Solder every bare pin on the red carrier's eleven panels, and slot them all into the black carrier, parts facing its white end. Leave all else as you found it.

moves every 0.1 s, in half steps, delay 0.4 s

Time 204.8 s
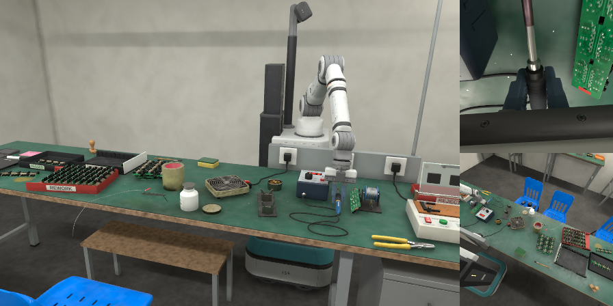C518 R604642533494598480596500471019e609521612

hold
hold
R496490478495514503500
R490482454490526506500
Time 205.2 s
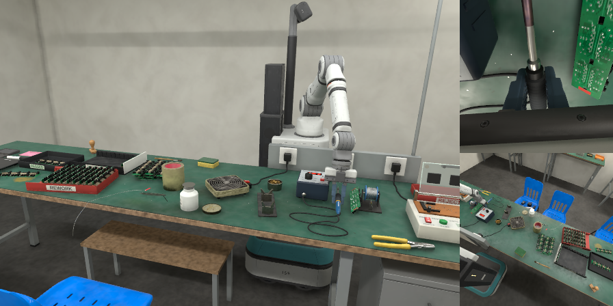C518 R604642533494598480596500471019e609521612

R489476443490530506500
R487474442490530506500
R487474442488532507500
R489476441488534507500
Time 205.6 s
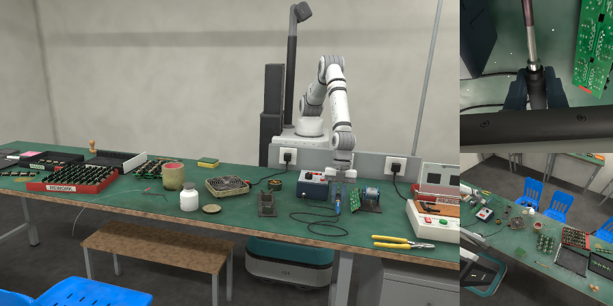C518 R604641531493598479595500467019e609521612

R492480446488534507500
R498482454490532508500
R508488465492532508500
R514492471492532508500
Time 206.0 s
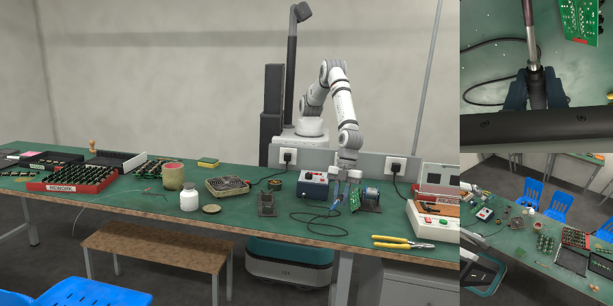C518 R601636519483595475585501447019e611526609

R520498479492534506500
R525502484494532507500
R524510490496524505500
R519516493497516503500
